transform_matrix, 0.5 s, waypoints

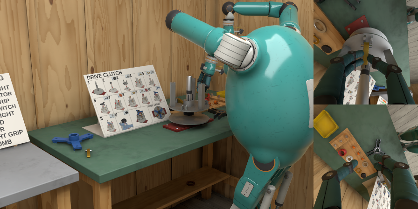R 400 -345 313, -1 0 -100, -80 60 0, 37, tips 0 -27 145, 12 26 147, -12 27 147. L 361 -61 165, 22 17 -96, -79 61 -7, 6, tips 0 11 145, 12 -12 146, -12 -12 146. Base. Camera -708 1471 604, 64 -72 -26, -75 -66 -1
right matrix: -0.598 -0.801 -0.006 0.400 -0.801 0.598 -0.004 -0.345 0.007 0.003 -1.000 0.313; gripper: 0.037; thumb: 0.000 -0.027 0.145; index: 0.012 0.026 0.147; middle: -0.012 0.027 0.147
left matrix: -0.570 -0.793 0.215 0.361 -0.777 0.606 0.173 -0.061 -0.268 -0.069 -0.961 0.165; gripper: 0.006; thumb: 0.000 0.011 0.145; index: 0.012 -0.012 0.146; middle: -0.012 -0.012 0.146
base: 0.000 0.000 0.000

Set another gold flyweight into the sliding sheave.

right matrix: -0.598 -0.801 -0.007 0.400 -0.801 0.598 -0.003 -0.345 0.007 0.003 -1.000 0.313; thumb: 0.000 -0.028 0.145; middle: -0.012 0.027 0.146
left matrix: -0.573 -0.793 0.205 0.362 -0.774 0.607 0.183 -0.060 -0.270 -0.054 -0.961 0.156; gripper: 0.000; thumb: 0.000 -0.010 0.134; index: 0.012 0.006 0.138; middle: -0.012 0.004 0.139
